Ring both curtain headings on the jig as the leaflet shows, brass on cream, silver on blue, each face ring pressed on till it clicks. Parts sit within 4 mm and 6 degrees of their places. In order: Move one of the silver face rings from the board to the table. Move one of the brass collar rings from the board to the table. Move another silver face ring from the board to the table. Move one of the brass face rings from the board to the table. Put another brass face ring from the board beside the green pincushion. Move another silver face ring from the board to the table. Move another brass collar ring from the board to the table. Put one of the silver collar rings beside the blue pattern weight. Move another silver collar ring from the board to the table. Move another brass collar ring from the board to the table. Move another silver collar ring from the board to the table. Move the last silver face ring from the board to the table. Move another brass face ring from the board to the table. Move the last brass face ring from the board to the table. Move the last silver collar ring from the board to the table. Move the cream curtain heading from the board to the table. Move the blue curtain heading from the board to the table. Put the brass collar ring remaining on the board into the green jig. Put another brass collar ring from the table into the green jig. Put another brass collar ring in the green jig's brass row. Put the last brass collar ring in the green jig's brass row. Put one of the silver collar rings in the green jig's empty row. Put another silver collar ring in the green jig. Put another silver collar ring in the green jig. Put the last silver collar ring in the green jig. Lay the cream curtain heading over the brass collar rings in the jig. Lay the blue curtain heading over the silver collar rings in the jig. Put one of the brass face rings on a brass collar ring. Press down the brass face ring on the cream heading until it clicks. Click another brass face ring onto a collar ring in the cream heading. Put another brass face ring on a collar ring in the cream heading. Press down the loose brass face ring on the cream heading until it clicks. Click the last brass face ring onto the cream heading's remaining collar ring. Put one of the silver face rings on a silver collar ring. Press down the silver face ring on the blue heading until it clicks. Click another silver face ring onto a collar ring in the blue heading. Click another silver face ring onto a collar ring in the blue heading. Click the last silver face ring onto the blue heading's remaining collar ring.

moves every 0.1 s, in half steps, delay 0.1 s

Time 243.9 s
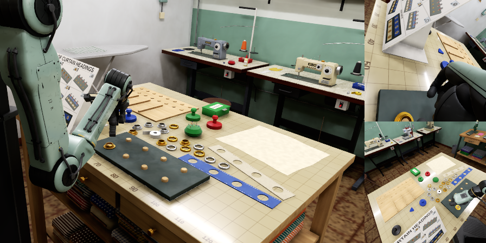C522 R445630541501600500477500597027t522524629i522588630m508552588r487549578e429616447

R534502596500474500500m500500501
R531510594502474501500
R530524588502478501500
R529536583503480500500
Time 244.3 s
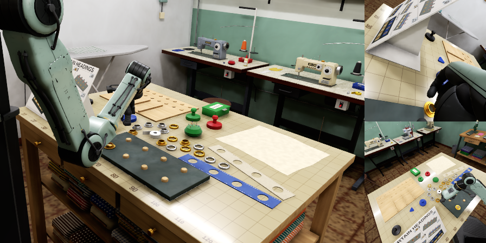C522 R453631562500600499458501591027t522524629i522588630m508552589r487548580e439608468

R523540566503482500500
R518540550503486500500
R510526530
R503510510
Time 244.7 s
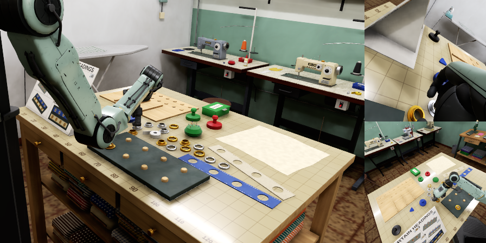C522 R458640576499600499447501585027t522524629i522588630m508552589r487548580e444603478

R500502500
R500502497501500498500
hold
R498522499
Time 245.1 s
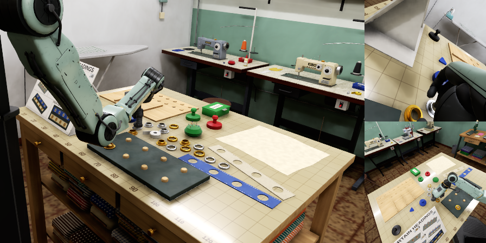C522 R458640576500600500447500585027t522524629i522588630m508552589r487548580e443603477

R497546498
R497552498
R498544499
R500526497
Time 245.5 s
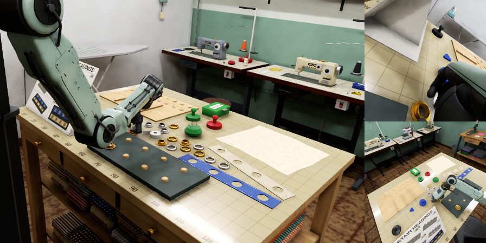C522 R457651576500600499447501585027t522524629i522588630m508552589r487548580e443604476

hold
Ri500500501
R498504499500498500500i500500501
hold
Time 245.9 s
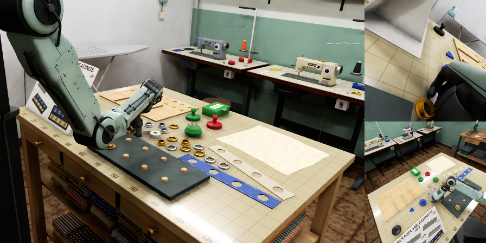C522 R457651576500600500447500585027t522524629i522588630m508552589r487548580e442604475

R501502498500500500500
Rt500502500i500500501
Rt500505500i500496501
Rt500505500
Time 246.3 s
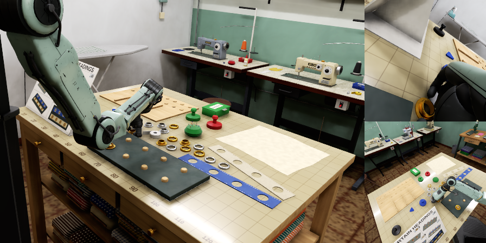C522 R457651576500600501447499585025t522526629i522588630m508552589r487548580e443604475

Rt500504499i501495500
R498504499t500501500i500498500
Rt500500499r500500499
Rt500503499i500496499m500500496r500500497
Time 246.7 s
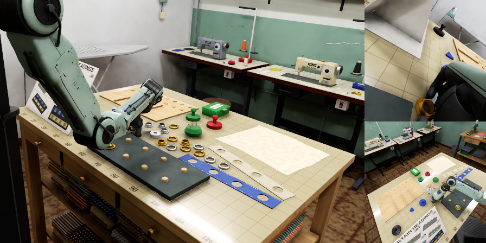C522 R457651576500600501447499585022t522528629i522585630m508552589r487548580e442604475

Rt500502499i500497499r500500496
Rt501504499i501496499m500500496r500500496
R501502498m500500496r500500496
Rm500500496r500500497
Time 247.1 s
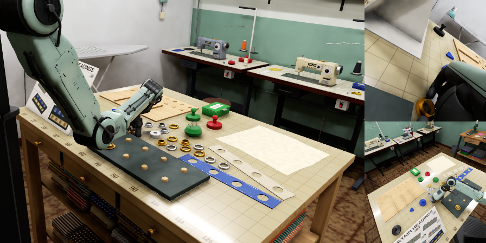C522 R457651576500600500447500585022t522528629i523584629m508552585r487548575e442604475

Ri500496500m500500496r500501497
Rm500500496r500501497
R500500500
R500476500m500500497r500501497
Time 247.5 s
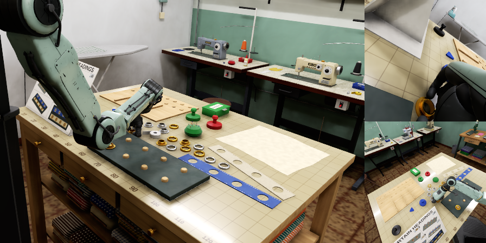C522 R457651576500600500447500585021t522528629i523584630m508553579r487549571e442604475

R501444498
R500418493t500505499i501495499m500501498r500501498
R500412480500502500500
R501430454500506500500m500501499r500502499
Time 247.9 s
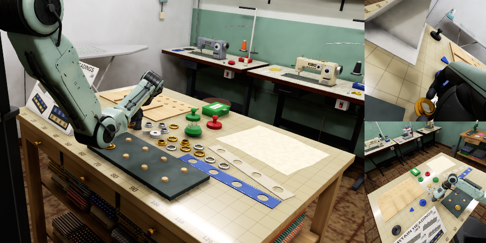C522 R457638575500600501447499585021t523528629i523583631m508553577r487550569e443604476

R504458424497508500500
R505480408497510500500
R505494402499510502500
R503502401499510502500
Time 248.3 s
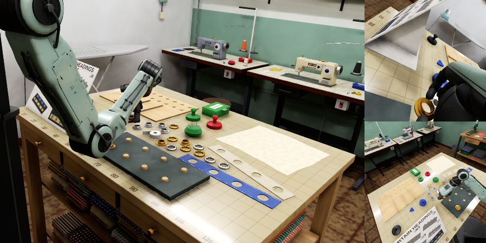C522 R458629555500600501454499589021t522528629i523583631m508554576r487552568e440611462

R505502402497510500500
R505502402497510500500
R505504402497510500500
R505508402497512500500
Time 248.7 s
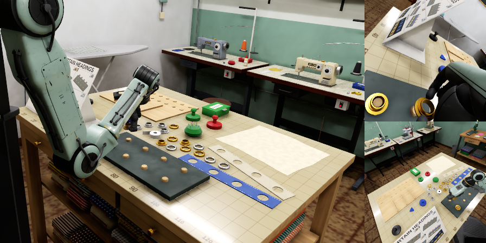C522 R459630536500600502460499592021t522528629i523583631m508554576r487552568e433616445

R503512404497510500500
R504514416497508500500
R504514434497508500500
R501508461
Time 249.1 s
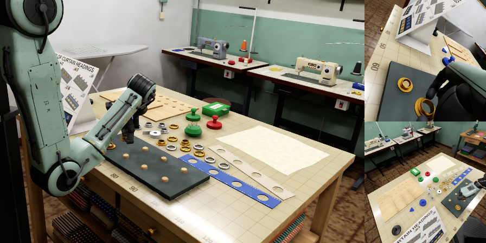C522 R460632516500600501467499595021t522528629i523583631m508554576r487552568e424618432

R499504487
hold
hold
R503520500
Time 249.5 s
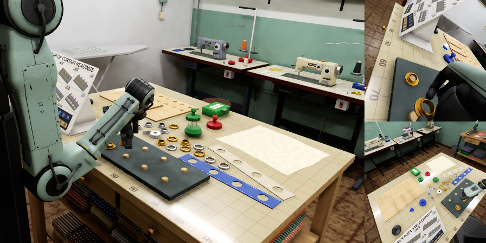C522 R460633513500600500469500595021t522528629i523583631m508554576r487552568e424618431

R503542500
R503548500
R502544501
R500536500
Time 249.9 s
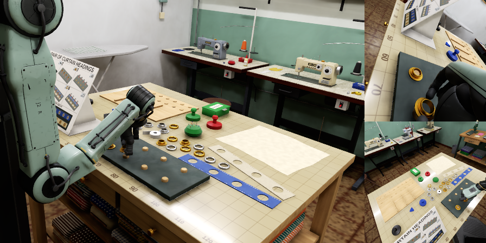C522 R460641513500600500468500595021t522528629i523583631m508554576r487552568e421618428

R498528499
R500514500
hold
hold
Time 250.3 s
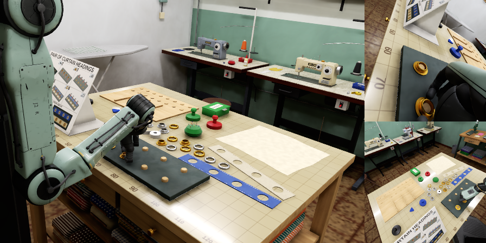C522 R460646513500600500468500595022t522528629i523583630m508554576r487552568e420618427

Rt500502499i500498499
R500502500t500501500i500500501
R500500500t500499500i500501500
R500498500
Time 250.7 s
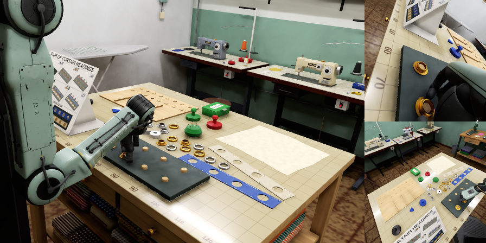C522 R460646513500600500469500595022t523528629i523584631m508554576r487552568e420618427

Rt500498500i500502500
R502492501t500498500i500503500m500499502r500499502
R502460504t499497500i499504500m500499507r500498506
R507430510500504500500r500499506
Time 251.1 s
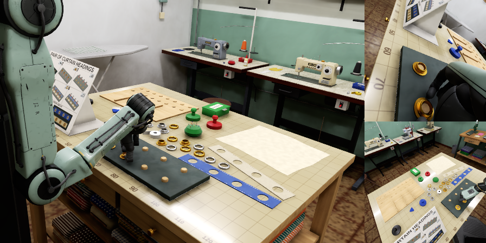C522 R461639514500600501469500595026t522525629i522587630m508553581r487550572e421618428

R524428535500512500500m500500507r500499507
R543444561499518502500m500500507r500499506
R556470580499524502500r500498505
R560492588500526500500
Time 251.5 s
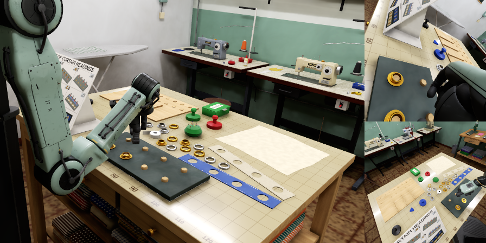C522 R469630526500600500481500598028t522524629i522588630m508552588r487549578e432617441

R560504588500526500500m500500501
R560510588501528498500
R559524585502526497500m500500501
R556538580502524497500
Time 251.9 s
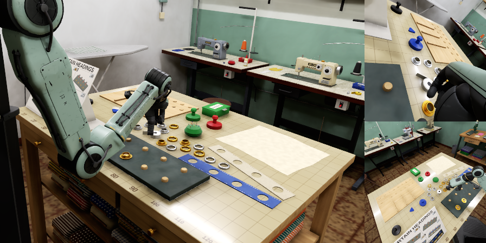C522 R482632545499600499502501600028t521524629i522588630m508552589r487548579e441613454

R546544563501520498500
R533540546503516500500
R517524525504510498500
R504510505
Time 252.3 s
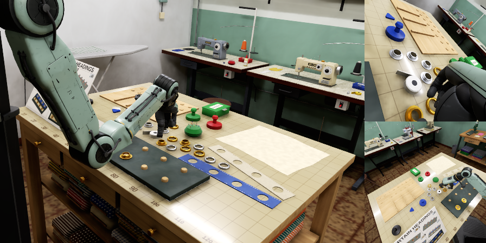C522 R490640556499600499514501599028t521524629i522588630m508553590r487548579e444610460

hold
hold
R500528497
R498552496
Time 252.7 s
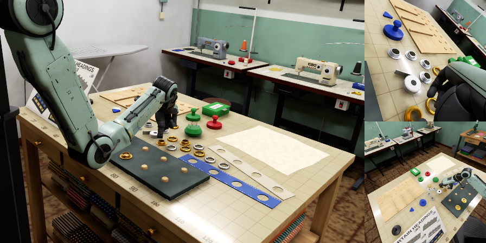C522 R490645556500600500514500599028t521524629i522588630m508553590r487548579e443611459

R497554498501500498500
R498540499
R498522499
hold
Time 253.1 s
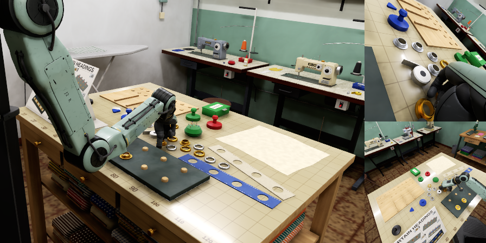C522 R490651556501600501514499599027t521524629i522588630m508553590r487548579e441612456

hold
Rt501504500i501497501
Rt501506500i501495501
hold
Ri500495500
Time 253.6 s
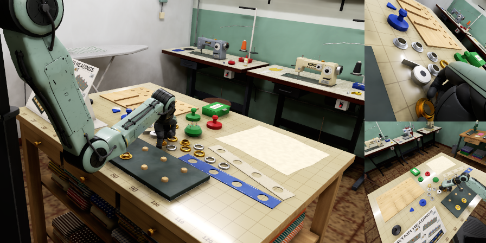C522 R490651556501600501514499599022t522528629i523585630m508553590r487548579e441612456

R500504497t500499499i500499500
Rt500501499i500497499m500500497r500500498
Rt500503498i500496498m500499496r500500496
hold
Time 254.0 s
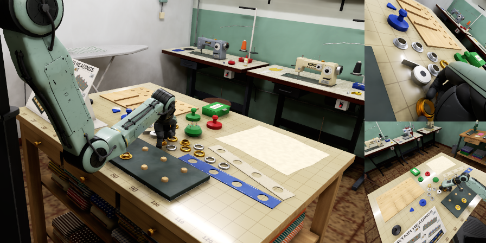C522 R490651556501600501514499599022t522527629i523584630m508552587r487548577e441612456

Rt501505498i501495499m500500496r500500496
Rm500500496r500500497
Rt500504499m500500496r500500497
Rm500500496r500501497
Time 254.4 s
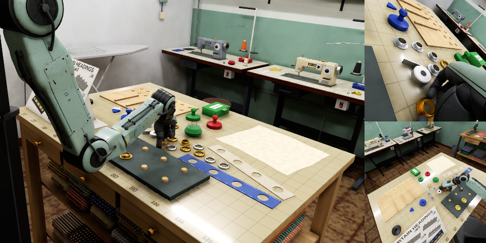C522 R490651556501600501514499599021t523528629i523584630m508552583r487548573e441612456

hold
R500482497m500500496r500501497
R500446497
R499416492500498500500m500501497r500501497
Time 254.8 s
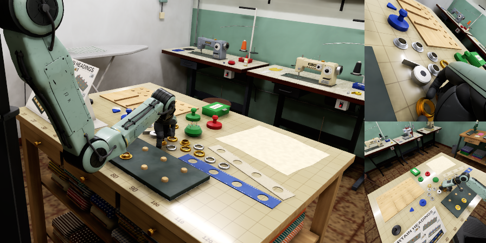C522 R490648555501600500514500599021t522528629i523584630m508552578r487550570e442612457

R495406476
R490422449499496502500
R486456418499492502500m500501499r500501499
R482484398499490502500
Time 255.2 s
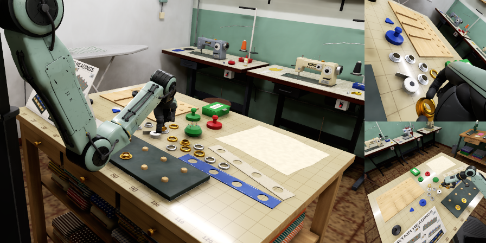C522 R488631547501600501511499599022t522528629i523584630m508553576r487551568e441613453

R480496391497488500500
R479500393497488500500
R479502393499490502500
R479504393499490502500
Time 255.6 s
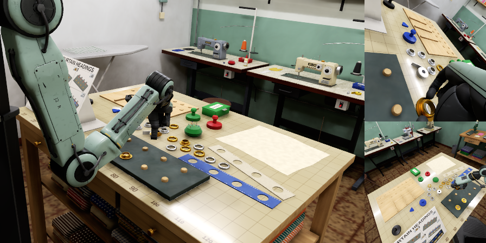C522 R484630524501600501503499600022t522528629i523584630m508554576r487551567e433617439

R480508391496490502500
R481512400496490502500
R484514419497492500500
R490512446497494500500
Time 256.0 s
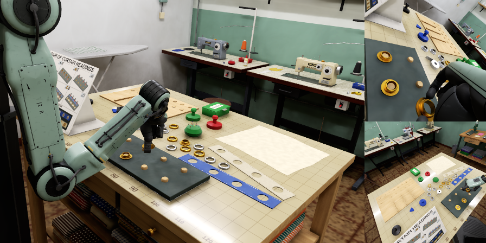C522 R479631501501600502496498600022t522528629i523584630m508554576r487551567e422618429

R496506478
hold
R500500500
hold
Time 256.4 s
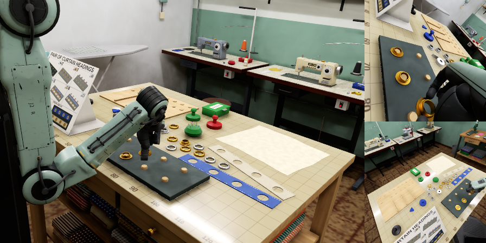C522 R478633496500600501494499600022t522528629i523584630m508554576r487551567e421618428

R498512499
R498532499
R501544498
R501548498
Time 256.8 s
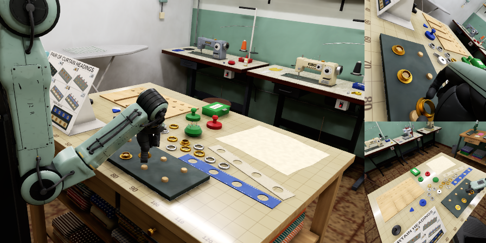C522 R478637496500600500494500600022t522528629i523584630m508554576r487551567e418618427

R498542499
R500532500
R500520500
R500508500
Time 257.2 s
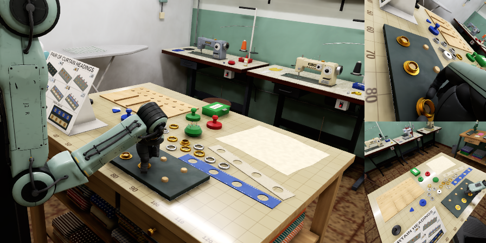C522 R478646496500600500494500600022t522528629i523584630m508554576r487551567e415618425

hold
hold
Rt500502499i500498499
R500500500t500500499i500500501
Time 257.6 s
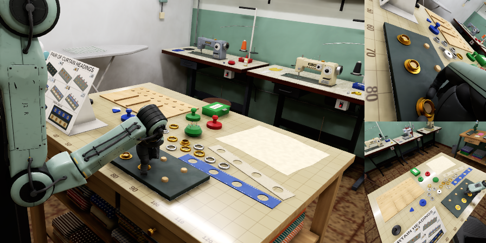C522 R478646496500600501494499600022t522528629i523584630m508554576r487551567e415618425

Rt500499500i500501500
R500498500i500501500
Rt500498500i500502500
R500490500t500497500i500503500m500499502r500499502
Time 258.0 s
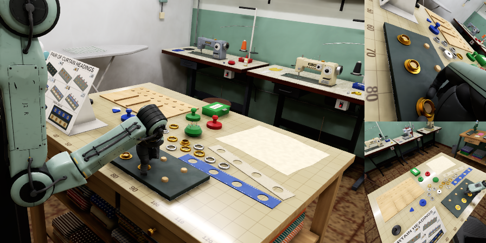C522 R478646496500600500494500600024t522527629i523585630m508554576r487551567e415618425

R500460503i500503500m500499506r500498505
R504430508500504500500i499502500m500500507r500499506
R517428527499516502500m500500507r500499507
R528444550499526502500m500500507r500499507
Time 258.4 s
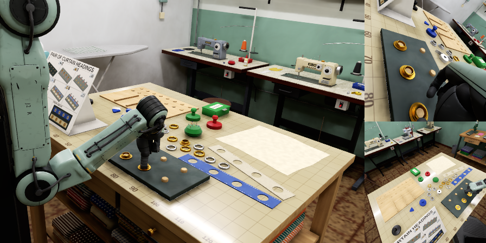C522 R479635497501600500497500600027t522524629i522588630m508553582r487550572e421618428

R534470562499532502500i500501500m500499506r500499506
R536490566500536500500
R538498567501538498500m500500502
R539500565501538498500
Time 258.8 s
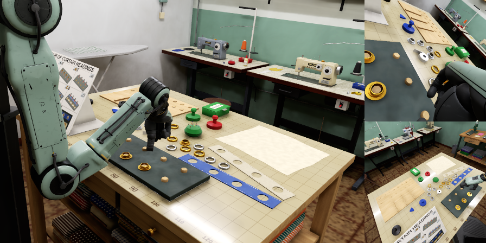C522 R487630511499600499523501597027t522524629i522589630m508552589r487549579e430617436

R539502565501538498500
R538502567501538498500
R538500567501536498500
R538500567502536497500
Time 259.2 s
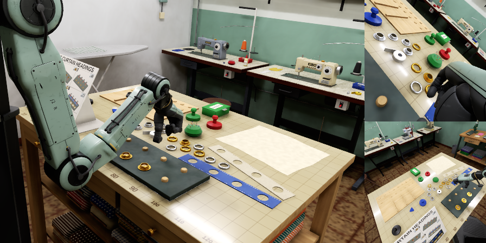C522 R496630528499600499553502585028t522524629i522589630m508553589r487549579e436616445

R539500568502538497500
R539502565501538498500
R539506565501538498500
R538514567500538497500
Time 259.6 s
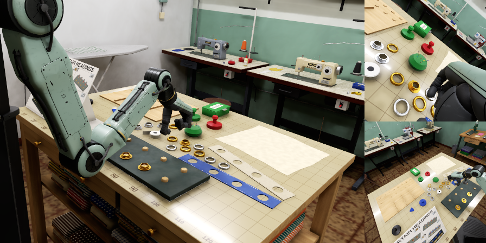C522 R504630541499600499573501569028t522524629i522589630m508553589r487549579e442612457

R538528567500536497500
R537540564501536498500
R534542555501532498500
R525538543501524498500
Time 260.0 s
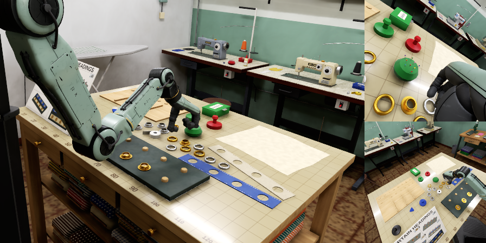C522 R513637557499600499590501543028t522524629i522589630m508553589r487549579e446606470

R514524522502512497500
hold
R500502497501500498500
hold
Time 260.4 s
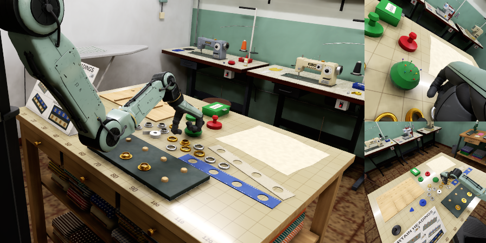C522 R515640560500600500592500538028t522524629i522589630m508553589r487549579e447604472

R500506500
R497528498
R493548493500502500500
R495550494
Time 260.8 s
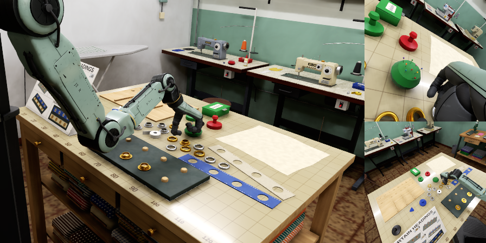C522 R514645560500600500592500538028t522524629i522589630m508553589r487549579e446606471

R498540496
R498522499
R500506500
hold
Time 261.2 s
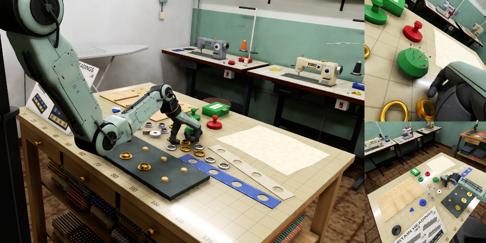C522 R514651559500600500593500537027t522524629i522588630m508553589r487549579e445606470

hold
Rt500504500i500497501
Rt500505500i501496501
Rt500505500i501496501
Rt500503500i501495500
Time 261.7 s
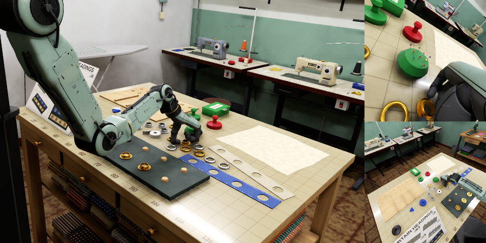C522 R514651559500600501593499537021t522528629i523585630m508553589r487549579e445606470

Rt500499500i499500500
Rt500500499i500498499m500500499r500500499
Rt500502499i500496499m500500496r500500496
hold
Rt500504499i500495499m500500496r500500496
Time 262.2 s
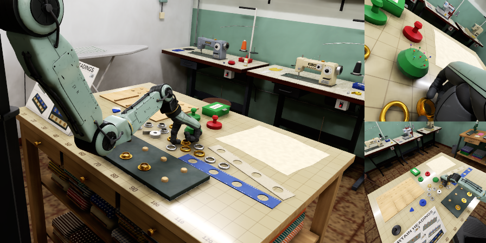C522 R514651559500600500593500538022t522528629i523584630m508553586r487549576e445606470

Ri501495499m500500496r500500497
Rm500500496r500500497
Rm500500496r500501497
hold
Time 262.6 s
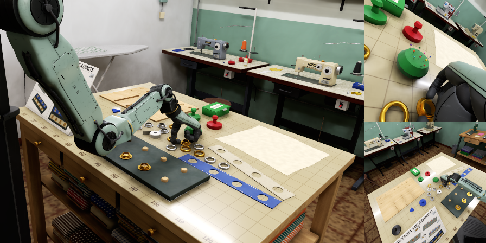C522 R514651559500600500593500537022t522528629i523584630m508553581r487549572e445606470

R500484500m500500496r500501497
R500448500
R499416492m500501497r500501497
R495406476498504499500
